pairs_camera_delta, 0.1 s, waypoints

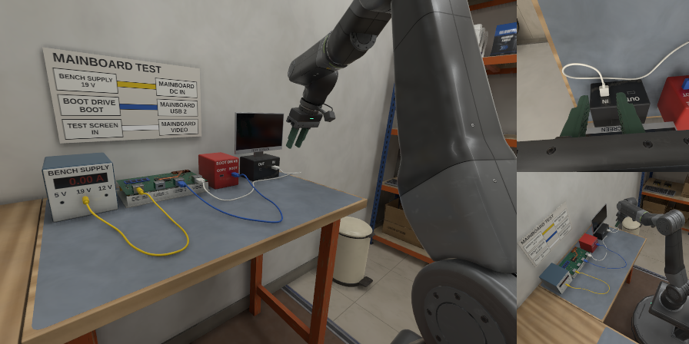R 122 -96 818, -28 80 53, -78 13 -61, 34. Base. Camera 263, 3 -96 -26

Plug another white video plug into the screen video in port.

position x=+18 y=-2 z=-23 rotation rx=-0.3 ry=-0.1 rz=-0.2 | base forward=+0 left=+0 turn_left=+0.0
